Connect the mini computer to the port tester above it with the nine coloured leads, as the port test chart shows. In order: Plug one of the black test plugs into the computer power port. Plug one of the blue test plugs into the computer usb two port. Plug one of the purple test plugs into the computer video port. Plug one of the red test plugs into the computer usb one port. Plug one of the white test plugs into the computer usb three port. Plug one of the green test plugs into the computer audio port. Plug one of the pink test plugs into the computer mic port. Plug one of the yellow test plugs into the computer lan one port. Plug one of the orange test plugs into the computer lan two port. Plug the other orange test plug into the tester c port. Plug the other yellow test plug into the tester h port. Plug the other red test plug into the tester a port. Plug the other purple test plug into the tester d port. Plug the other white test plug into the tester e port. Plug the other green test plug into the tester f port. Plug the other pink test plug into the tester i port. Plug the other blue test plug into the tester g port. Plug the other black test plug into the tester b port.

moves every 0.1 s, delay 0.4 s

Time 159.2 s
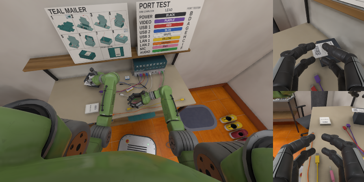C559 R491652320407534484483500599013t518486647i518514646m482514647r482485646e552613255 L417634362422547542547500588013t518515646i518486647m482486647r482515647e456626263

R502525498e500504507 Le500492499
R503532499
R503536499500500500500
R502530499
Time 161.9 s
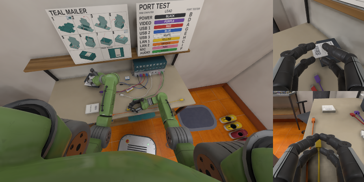C559 R491675319408534483481500598000t518496648i518508649m482510647r482490647e552620260 L417635362422547542547500588013t518515646i518486647m482486647r482515647e456625262

hold
Rt500531478i500457467
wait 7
R500488499
R500475501500501500500
R500466510500505500500
R501464518500509500500
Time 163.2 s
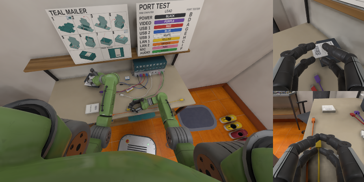C559 R491675319408534483481500598000t518498647i518507647m482508647r482491647e552620260 L417635362422547542547500588013t518515646i518486647m482486647r482515647e456625262

R502467526500513500500
R503473533500517501500
R506477535500518501500
R508479535501518500500
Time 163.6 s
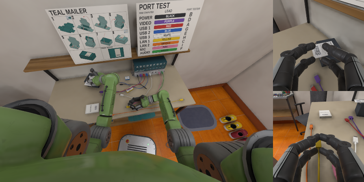C559 R491664322407535488487500599000t518498647i518507647m482508647r482491647e552617257 L417635362422547542547500588013t518515646i518486647m482486647r482515647e456625262

R510483534501519500500e501502495 Le500499500
R512486534500519500500
R515488533500519500500
R518490533501519500500
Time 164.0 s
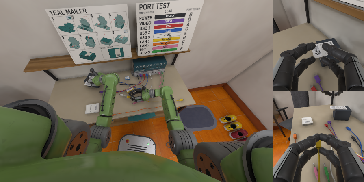C559 R493653337407534510511501599000t518498647i518507647m482508647r482491647e552615255 L417635362422547542547500588013t518515646i518486647m482486647r482515647e456625262

R520493532501520500500
R522496530500520500500
R524498529500519500500
R526500528501519500500
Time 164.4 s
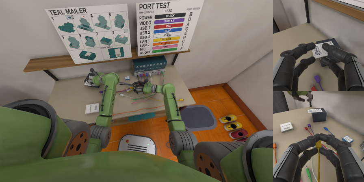C559 R499647353413534536538500592000t518498647i518507647m482508647r482491647e553614254 L417635362422547542547500588013t518515646i518486647m482486647r482515647e456625262

R528504526501519500500
R530506524500519499500
R532508522500520499500
R533510520500520500500
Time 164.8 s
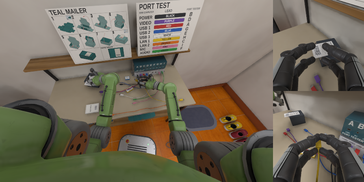C559 R509645368426534559562501578000t518498647i518507647m482508647r482491647e553614254 L417635362422547542547500588013t518515646i518486647m482486647r482515647e456625262

R534514518500519500500
R536516516500519499500
R537519514500519499500
R535521512501519499500
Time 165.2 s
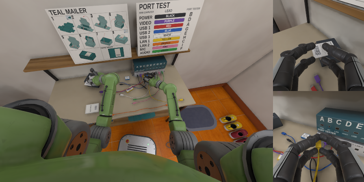C559 R523648379446534577582501557000t518498647i518507647m482508647r482491647e553615254 L417635362422547542547500588013t518515646i518486647m482486647r482515647e456625262

R529524512501516500500m500458468
R522527511500512500500
R512525510499507499500
R504521508
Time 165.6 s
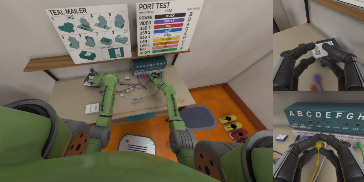C559 R539655386469534589594500533000t518498647i518507647m482508647r482491647e554617255 L417635362422547542547500588013t518515646i518486647m482486647r482515647e456625262

R500513505
R500504501500501500500
hold
hold
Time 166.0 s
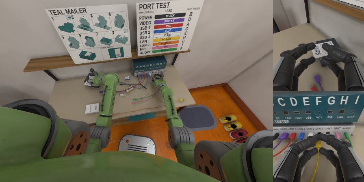C559 R547665392482534592598500519000t518498647i518507647m482508647r482491647e554620260 L417635362422547542547500588013t518515646i518486647m482486647r482515647e456625262

hold
hold
hold
hold
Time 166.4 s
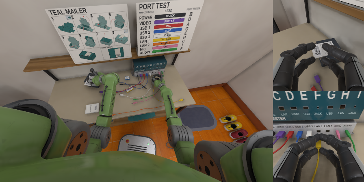C559 R547668393483534592598500518000t518498647i518507647m482508647r482491647e554622262 L417635362422547542547500588013t518515646i518486647m482486647r482515647e456625262

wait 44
R498499507
R496500514
R496500515
R497500512
R498499508
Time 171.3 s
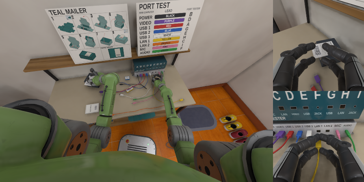C559 R547668393483535592598500518000t518498647i518507647m482508647r482491647e554621262 L417635362422547542547500588013t518515646i518486647m482486647r482515647e456625262

R499498506
R500498504
hold
R502499501
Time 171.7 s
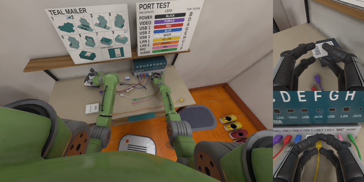C559 R546668399483534592598500518000t518498647i518507647m482508647r482491647e554621268 L417635362422547542547500588013t518515646i518486647m482486647r482515647e456625262

R503499502
hold
R500499501
R498499504
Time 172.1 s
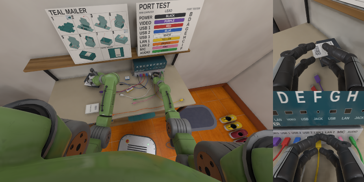C559 R546668401483535592598500518000t518498647i518507647m482508647r482491647e554621270 L417635362422547542547500588013t518515646i518486647m482486647r482515647e456625262

R497498506
R498498507
R498498507
R498497509
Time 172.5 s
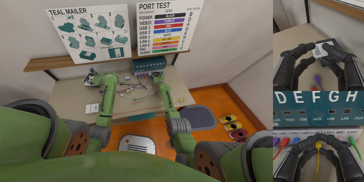C559 R546668402483535592598500519000t518498647i518507647m482508647r482491647e554621271 L417635362422547542547500588013t518515646i518486647m482486647r482515647e456625262

R498497511
hold
hold
R499498503
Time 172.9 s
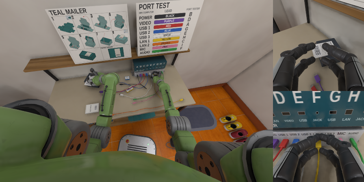C558 R545668404483535592598500518000t518498647i518507647m482509647r482491647e553620274 L417635362422547542547500588013t518515646i518486647m482486647r482515647e456625263

R500498500
hold
hold
hold
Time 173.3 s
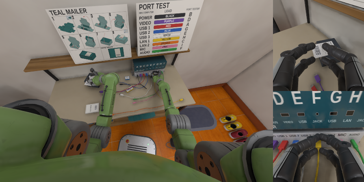C558 R545668405483536592598500518000t518498647i518507647m482508647r482491647e554620276 L417635363422547542547500588013t518515646i518486647m482486647r482515647e456625263

hold
hold
hold
hold
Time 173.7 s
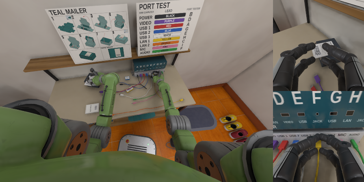C559 R546668404483535592598500518000t518498647i518507647m482508647r482491647e554620274 L417635362422547542547500588013t518515646i518486647m482486647r482515647e456625262

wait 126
R500499499500500500500
hold
hold
hold
Rt500529480i500459469m500460470r500541471
Rt500516489i500472482m500473483r500528483
